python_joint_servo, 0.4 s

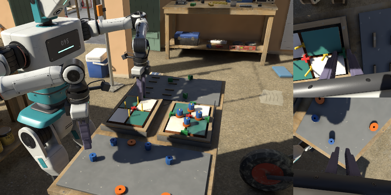R joints 94 57 -86 96 -87 97 2, 477 -321 126, 0 0 -100, 60 -80 0, 18. L joints 97 40 -102 107 94 -81 74, 433 159 55, -1 -1 -100, -13 99 0, 29. Torso joints 368. Camera 969 -827 659, -40 78 -48, 90 44 -4
right.servo_j([1.642, 1.001, -1.502, 1.671, -1.518, 1.699, 0.033])
right.gripper.move(0.018)
left.servo_j([1.689, 0.696, -1.777, 1.870, 1.633, -1.419, 1.290])
left.gripper.move(0.029)
torso.move(0.368)

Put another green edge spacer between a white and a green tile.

left.servo_j([1.725, 0.799, -1.751, 1.827, 1.669, -1.474, 1.347])
left.gripper.move(0.041)
